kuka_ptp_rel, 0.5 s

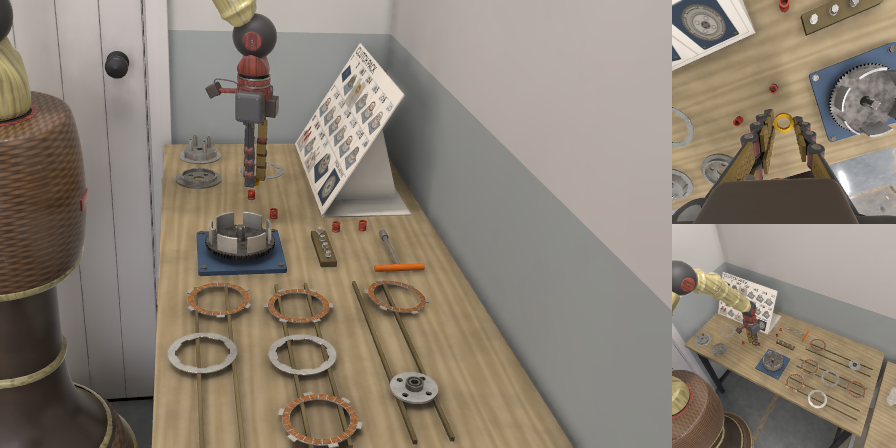R joints 6 16 36 97 1 32 6, 547 -50 922, -1 1 -100, -22 -97 -1, 28. Torso joints 279. Base. Camera 556 -1539 1544, 10 89 -44, 99 -8 6

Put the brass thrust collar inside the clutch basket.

PTP_REL {A1 12.93, A2 0.84, A3 -0.86, A4 -1.62, A5 -0.06, A6 1.64, A7 -12.88}
GRIP(23.4)
